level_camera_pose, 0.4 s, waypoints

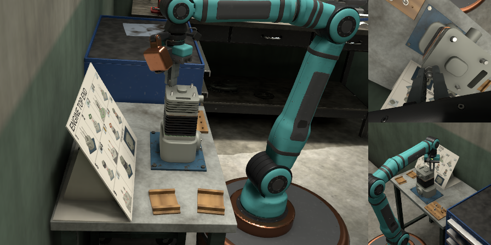R 3 495 1255, 0 100 0, 78 0 -62, 12. Camera 728, 4 45 89, 100 -9 0
R501624564500600500578500438012

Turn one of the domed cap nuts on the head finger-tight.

R501624564500600500491500400000
